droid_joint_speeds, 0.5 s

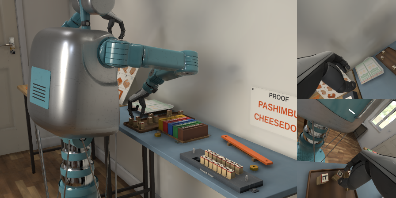R joints 89 19 -107 98 111 -50 -64, 350 16 64, 0 0 -100, -64 77 0, 15, tips 15 26 124, 15 68 126, 6 44 74. L joints 108 58 -49 127 87 -112 63, 412 250 429, 0 0 -100, -100 0 0, 39, tips 15 -19 124, 24 -74 125, 6 -74 125. Torso joints 257. Base. Camera -729 -1403 589, 61 75 -24, 77 -64 -3

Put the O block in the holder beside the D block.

[-0.08, -0.01, -0.04, -0.02, -0.07, 0.06, 0.00, 0.85, 0.000, 0.000, 0.000, 0.000, 0.000, 0.000, 0.000, 0.000, 0.000, 0.00, 0.00, 0.00, 0.00, 0.00, 0.00, 0.00, 0.59, 0.000, 0.000, 0.000, 0.000, 0.000, 0.000, 0.000, 0.000, 0.000, 0.000, 0.000, 0.000, 0.000]
